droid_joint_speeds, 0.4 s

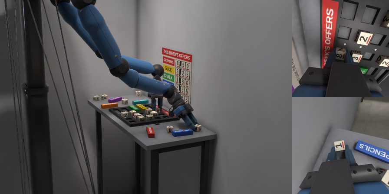R joints -2 21 47 -50 -58 88, 600 -343 23, 32 -63 -70, -89 -46 0, 29. L joints -26 33 43 0 -76 -64, 553 -13 32, 0 0 -100, -100 0 0, 29. Torso joints 841. Base. Camera -440 -1949 663, 42 87 -25, 90 -43 1

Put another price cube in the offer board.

[0.00, -0.01, 0.02, 0.01, -0.01, -0.01, 0.74, 0.00, -0.01, 0.02, 0.00, -0.01, 0.00, 0.58, 0.000, 0.000, 0.000, 0.000]
